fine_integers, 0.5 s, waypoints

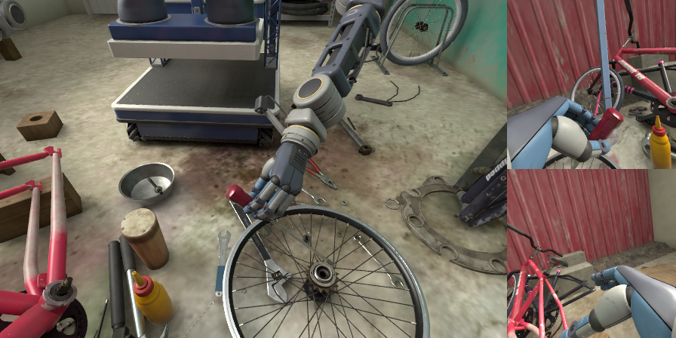R 535 -417 411, 68 61 -41, 71 -69 15, 81, tips 13 -10 103, 18 89 104, 3 90 105, -11 90 102. L 797 245 285, 30 -61 -74, -95 -14 -27, 20, tips 11 -18 105, 17 -51 105, 3 -51 105, -11 -48 102. Camera 1055 269 598, -74 -6 -67, -8 100 -1
53531,-41664,41132,-21667,-10444,-14976,8060,1252,-1033,10330,1776,8898,10428,330,8962,10528,-1055,8989,10218,79697,24523,28516,19652,-18768,9978,2009,1137,-1806,10470,1730,-5071,10532,331,-5077,10514,-1085,-4798,10240

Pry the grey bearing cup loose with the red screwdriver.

53539,-41648,41132,-21664,-10444,-14975,8060,1251,-1032,10330,1776,8896,10428,329,8961,10529,-1056,8988,10219,79717,23783,26529,19359,-18089,10299,554,1213,-3405,10054,1688,-3993,10143,349,-4744,10374,-1043,-4510,10120
